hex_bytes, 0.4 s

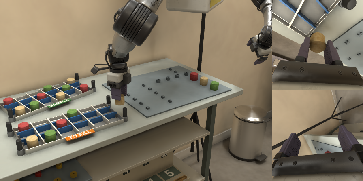R 585 485 1508, -7 69 72, 23 71 -67, 94. L -68 541 1146, 0 100 0, 45 0 89, 37. Base. Camera 644, 0 42 91, 100 0 0

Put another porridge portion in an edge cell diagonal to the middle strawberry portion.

800800800800800800000A10302830800800800A55800800800
